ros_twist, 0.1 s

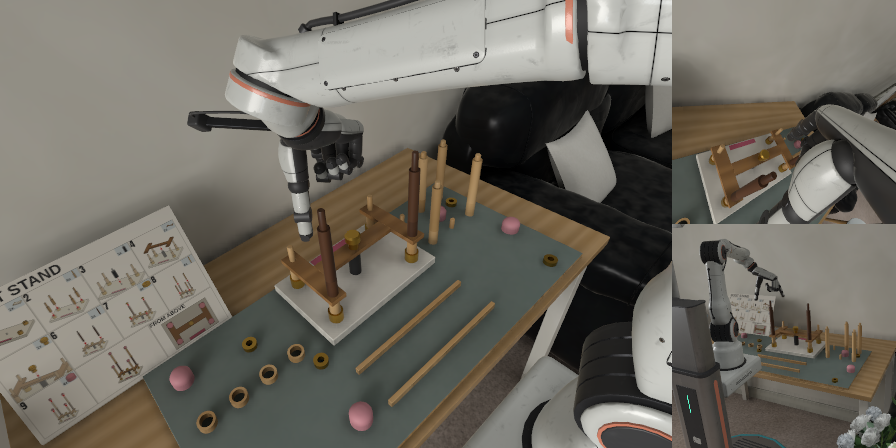R 552 42 370, 0 -2 -100, 61 -79 2, 99, tips 22 -15 175, 22 148 176, 9 62 106, -14 57 93, -30 55 84. Base. Camera 84 351 781, 62 -45 -65, -65 -76 -9

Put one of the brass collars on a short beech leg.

twist: {linear: {x: 0.004, y: 0.004, z: 0.032}, angular: {x: 0.00, y: 0.00, z: 0.00}}
gripper: {position: 0.097}
thumb: {thumb_x: -0.005, thumb_y: 0.032, thumb_z: 0.010}
index: {index_x: -0.004, index_y: -0.036, index_z: 0.008}
middle: {middle_x: 0.000, middle_y: 0.000, middle_z: 0.000}
ring: {ring_x: 0.000, ring_y: 0.000, ring_z: 0.000}
little: {little_x: 0.000, little_y: 0.000, little_z: 0.000}
cmd_vel: {linear: {x: 0.000, y: 0.000}, angular: {z: 0.00}}
